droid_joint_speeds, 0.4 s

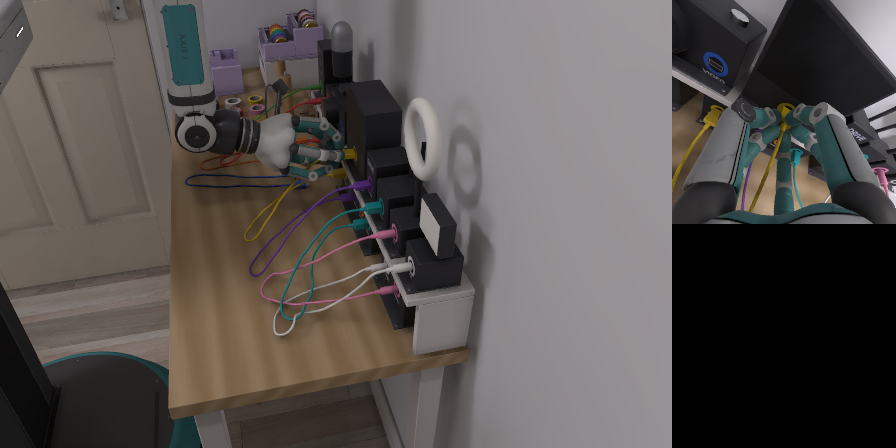R joints -1 65 117 2 -72 108, 660 8 152, 94 0 -34, -11 -95 -29, 18, tips 0 -18 144, 15 -5 143, 10 15 144, -8 11 143, -13 -4 143. Torso joints 820. Base. Camera 469 -896 682, 16 78 -60, 97 -22 -2

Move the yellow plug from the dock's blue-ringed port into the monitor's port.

[-0.13, -0.41, 0.40, 0.18, 0.50, 0.03, 0.91, 0.000, -0.001, 0.003, 0.005, -0.003, 0.003, 0.003, 0.003, 0.004, -0.005, 0.009, 0.004, -0.013, -0.003, 0.004, 0.000, 0.000, 0.000, 0.000]
